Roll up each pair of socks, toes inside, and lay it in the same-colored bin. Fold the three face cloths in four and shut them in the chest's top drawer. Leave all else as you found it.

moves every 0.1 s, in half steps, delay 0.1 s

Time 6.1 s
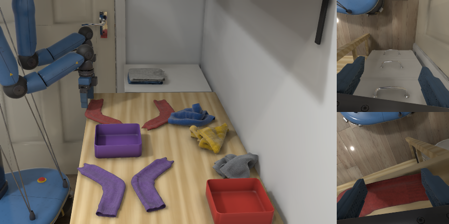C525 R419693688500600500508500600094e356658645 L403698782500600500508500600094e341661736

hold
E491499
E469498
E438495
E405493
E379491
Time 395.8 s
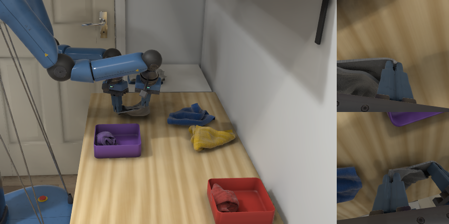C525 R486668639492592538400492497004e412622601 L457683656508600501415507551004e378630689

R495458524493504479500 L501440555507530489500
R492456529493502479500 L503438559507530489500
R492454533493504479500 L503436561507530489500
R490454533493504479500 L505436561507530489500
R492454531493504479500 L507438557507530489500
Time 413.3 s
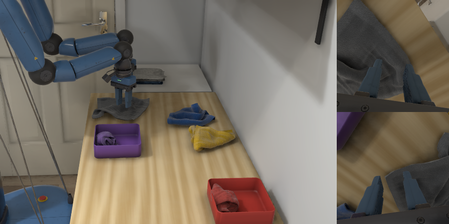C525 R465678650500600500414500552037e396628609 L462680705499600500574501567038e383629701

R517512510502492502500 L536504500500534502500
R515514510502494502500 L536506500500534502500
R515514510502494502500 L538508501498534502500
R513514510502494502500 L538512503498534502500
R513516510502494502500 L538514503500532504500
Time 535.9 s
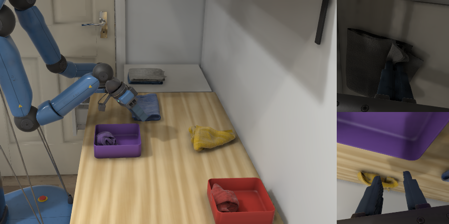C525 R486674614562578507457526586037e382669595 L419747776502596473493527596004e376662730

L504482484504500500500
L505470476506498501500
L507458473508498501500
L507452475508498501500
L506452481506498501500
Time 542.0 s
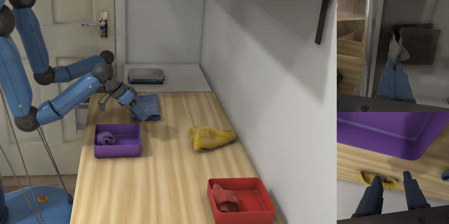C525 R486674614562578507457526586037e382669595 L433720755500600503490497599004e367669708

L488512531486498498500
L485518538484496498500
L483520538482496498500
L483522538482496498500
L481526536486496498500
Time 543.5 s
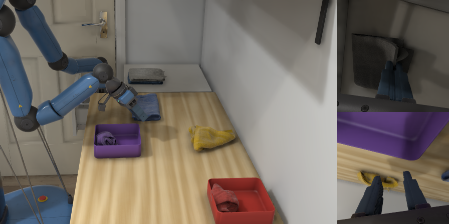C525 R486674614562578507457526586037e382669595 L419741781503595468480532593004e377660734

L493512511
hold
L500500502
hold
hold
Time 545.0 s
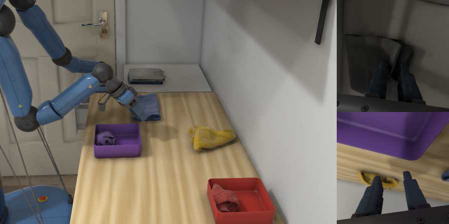C525 R486674614562578507457526586037e382669595 L420746779504593463485537592022e380657740

L500496502
L499490508
L498480516
L498470518502500500510
L498468514508498499500
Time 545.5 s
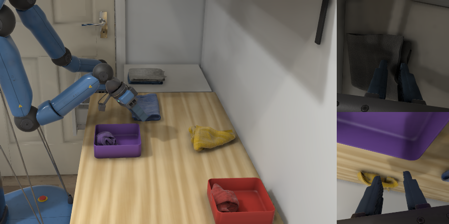C525 R486674614562578507457526586037e382669595 L420743781504593463485537592022e380656740

L500472504516496498524
L499474488525496497500
L497476475531494496534
L498486464533492494500
L499498458531490492511
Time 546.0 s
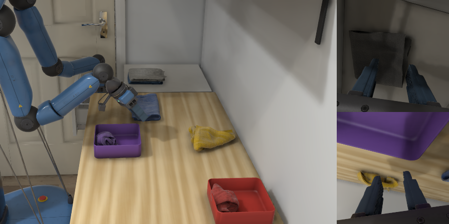C525 R486674614562578507457526586037e382669595 L419735778509599487481514597056e369666720

L499506460525490491500
L500508466517494492500
L500506480508496497500
hold
hold
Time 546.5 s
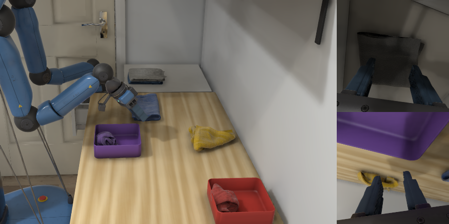C525 R486674614562578507457526586037e382669595 L419737771512599501476502597060e362669708

hold
L504510499500500500500
L509520495500498502496
L513528492501494506500
L513534492501494510494
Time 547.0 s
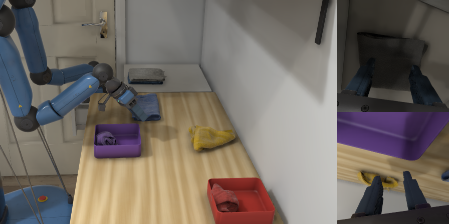C525 R486674614562578507457526586037e382669595 L421741770510600502473501596057e363669709

L509532495499496508500
L502526498499496506500
L500520498
L500516500
L500510500
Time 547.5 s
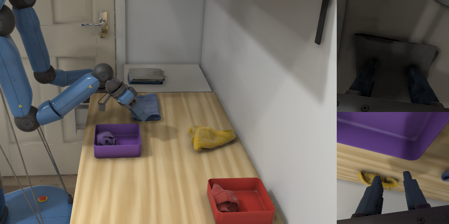C525 R486674614562578507457526586037e382669595 L422748769505600502471500596054e366668712

L500506500
L500504500
hold
hold
L510502503500502496500
L521502507501502494500
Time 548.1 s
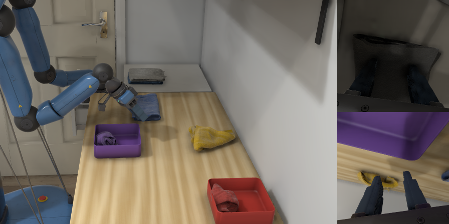C525 R486674614562578507457526586037e382669595 L422749769505600502471500596053e367668712

L535500510503504490500
L545500512504506486500
L549500514504506486500
L549500514504506486500
L549500512504508484500
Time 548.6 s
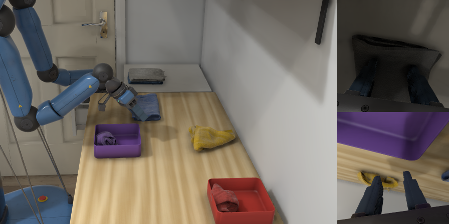C525 R486674614562578507457526586037e382669595 L433748772515599504475500597053e371667716

L549500512504508484500
L549500512502508482500
L549498512502508480500
L547500510504508480500
L549498510504508480500
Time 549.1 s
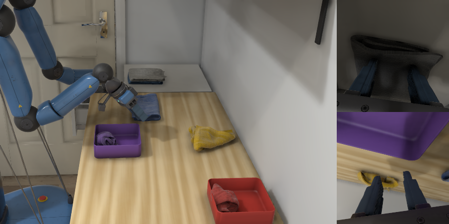C525 R486674614562578507457526586037e382669595 L447748775532595505483500599053e375665719

L539500509502506484500
L528500505501504490500
L514500504501504494500
hold
hold
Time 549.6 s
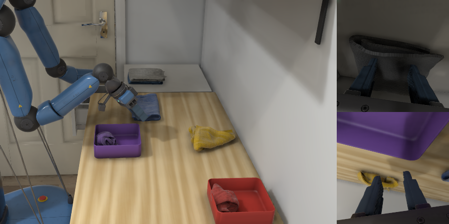C525 R486674614562578507457526586037e382669595 L454748777542591505488500599053e377664722

L500500500
hold
L498496500
L496490500
L490480499
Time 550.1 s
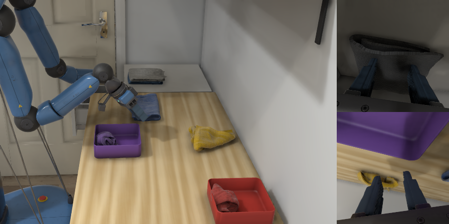C525 R486674614562578507457526586037e382669595 L454747777542591505488500599054e377664722

L482470498500500502497
L474460499499500508496
L468454500499500512500
L459446503498500516500
L451442504496500516500
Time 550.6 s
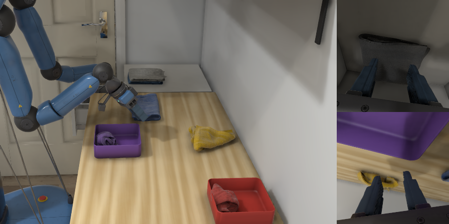C525 R486674614562578507457526586037e382669595 L446735777534594504488500599050e372667717

L455446507497500512500
L465460504499500510500
L482480502
L494494501
hold
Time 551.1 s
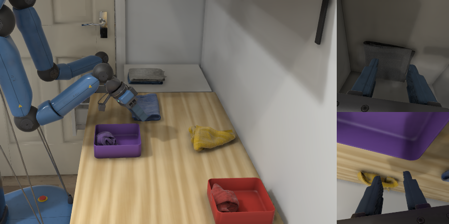C525 R486674614562578507457526586037e382669595 L439726778528596503488500599050e369667716

hold
R500498500 L502498500
R500490500e502490500 L502488500e502490502
R500474500e500474500 L500474500e500474500
R500460500e502462500 L500460500e500462500
R498450500e506458501 L498450500e500460500
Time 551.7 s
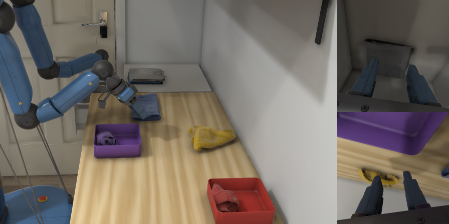C525 R486670614562578507457526586037e382666595 L439722778527596503488500599050e369665716

R498452500e504460500 L500452500e500460500
R500458500e502460500 L500458500e500460500
R502462500e500460500 L500462500e500460500
R500464500e500460500 L500464500e500460500
R500472500e494462499 L500474500e500460500
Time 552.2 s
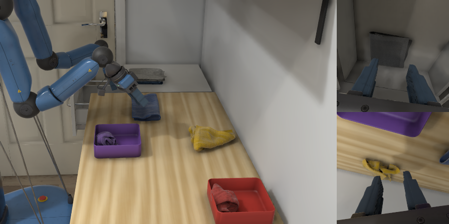C525 R486657614562578507457526586037e383653596 L439709778527596503488500599050e369651716

hold
hold
hold
L500498500
hold
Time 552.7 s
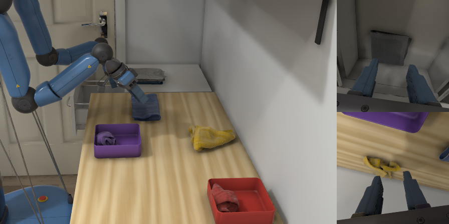C525 R486656614562578507457526586037e382650595 L439707778527596503488500599050e369649716

R499498496 L498492498
R502494480502504500500 L493472493500500502500
R507492461506508501500 L488448484
R513488441510510501500 L487424472500502502500
R517486430510514501500 L489414462500502504500
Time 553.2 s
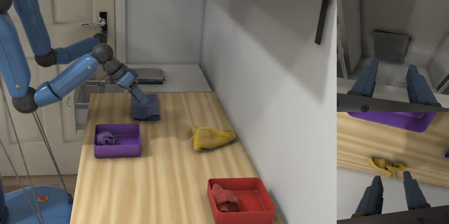C525 R487655608562578507460523589037e383650595 L437699775527596503488500599050e368649715

R519486428510516501500 L495424457499502506500
R519488432512514501500 L504442452497502506497
R520488436510514501500 L519458444495502505500
R522488440510514501500 L534470436493500505500
R521488442510512501500 L549474427491500507500
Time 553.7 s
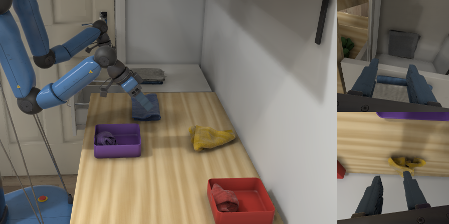C525 R493651588562578507474512596037e390649590 L440682760522598500489502599047e369649711

R523488442510512501500 L562478423491502507500
R523490446510514501500 L570484420491502507500
R520492452508514501500 L572488420489500507500
R519492458508512501500 L568494424489500507500
R517494462508510501500 L563502427489502507500
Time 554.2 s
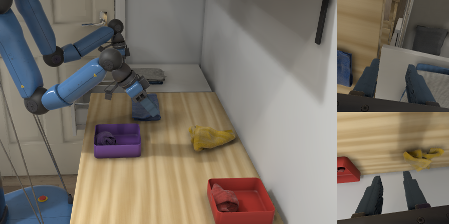C525 R498648575562579507484504599037e397647586 L457678740515599493489509599047e379647712

R516494466506508501500 L559512431489502509500
R516494468506508501500 L559520433489502511500
R514494469506510501500 L559530433487502508500
R513496475506508501500 L556536436487502508500
R510496483504506499500 L544534451491502507500
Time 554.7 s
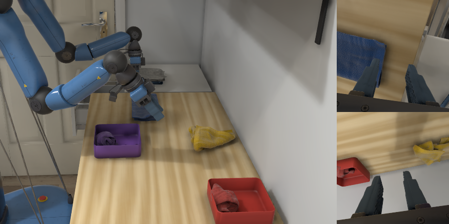C525 R503647565561579507493496600037e403644581 L475685719504598481490520598047e396641710

R505498489504504500500 L530524467493500505500
R500500496502502500500 L514512484
hold
hold
hold
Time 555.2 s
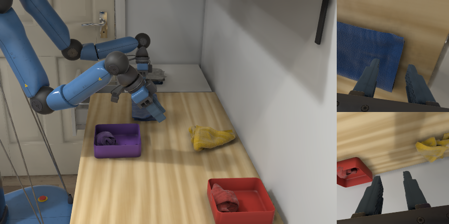C525 R504647564562578507496495600037e404643581 L479688715502597478489522597047e400638710

R500498500
hold
L500506500
L500514498
L500522498
L500528498
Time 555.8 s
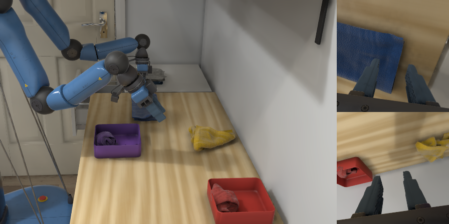C525 R504647564562578507495495600037e404643581 L479690714502597478490522597047e400638710

L498526498
L500520500
L500514500
L500506500
hold
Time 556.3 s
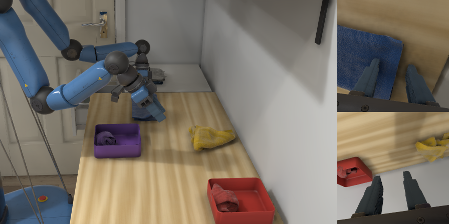C525 R504647564562578507495495600037e404643581 L479696714502597478489522597046e400639710

L500504500
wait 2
L500502500500500500494
L500504498
L498504498498500500488
L499504496
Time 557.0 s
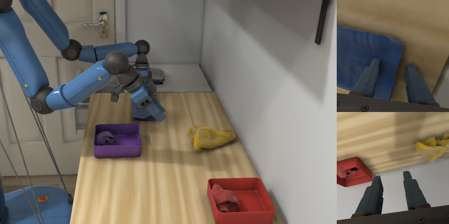C525 R504647564562578507495495600037e404643581 L479696714503598478490522597047e400639709

L499504492498500500482
L499506490
L499506488498500502476
L501504488
L503502492500500500490
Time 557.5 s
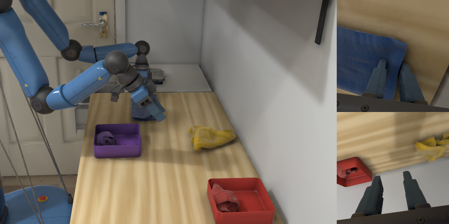C525 R504647564562578507495495600037e404643581 L479696713502598478490522597024e400639709

L501500492
L501500494500500500494
L501500494
L501498494500500500496
L501498494
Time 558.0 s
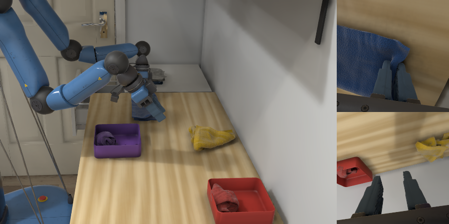C525 R504647564562578507495495600037e404643581 L479696710502598478490522597010e400639708

L501500494
hold
L500500498498500500497
L500500500498500500495
L500500500
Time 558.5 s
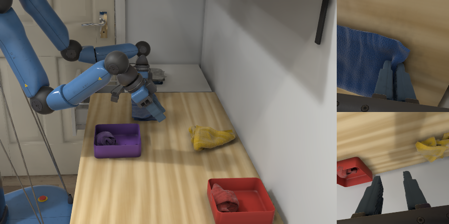C525 R504647564562578507495495600037e404643581 L480696710502597477490523597008e400639708

hold
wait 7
L498490498502500498500
L499480496504500499500
L501472490506500501500
L502464486508500501500
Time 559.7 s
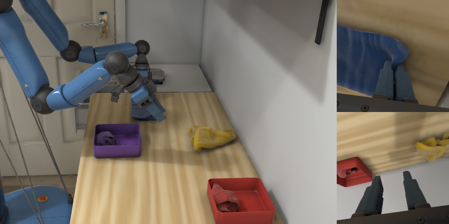C525 R504647564562578507495495600037e404643581 L479694709503598479490521597008e399639707

L502456480512500501500
L501454474514500502500
L504450466514500502500
L505450460514500502500
L505458456516500502500
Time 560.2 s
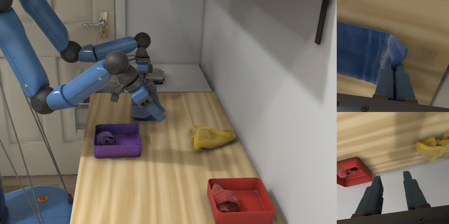C525 R504647564562578507495495600037e404643581 L480681702501600492489509599008e402638701

L504472454516500502500
L504486452518500502500
L504494450522500503500
L505500446522500503500
L507500444522500503500
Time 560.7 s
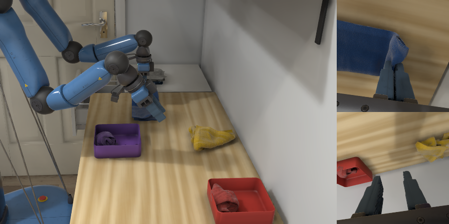C525 R504647564562578507496495600037e404643581 L482675688499600510489490599006e405635691

L506504448522500503500
L504508450520500502500
L504520454518500502500
L503532458516500502500
L503538462516500502500
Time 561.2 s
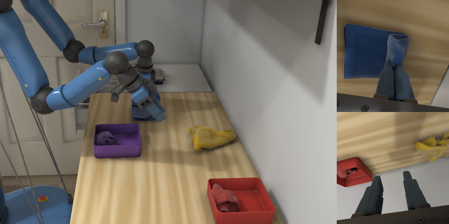C525 R504647564562578507496495600037e404643581 L483679674496596529490471595006e410630681

L504536464514500500500
L504532468512502499500
L501528472508502501500
L501524474506500501500
L501522478506500501500
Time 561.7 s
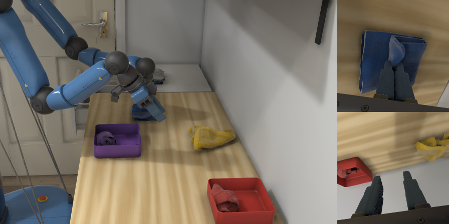C525 R504647564562578507496495600037e404643581 L484688666496592539491461592006e413625674

L502516484504500500500
L501510490
hold
hold
hold
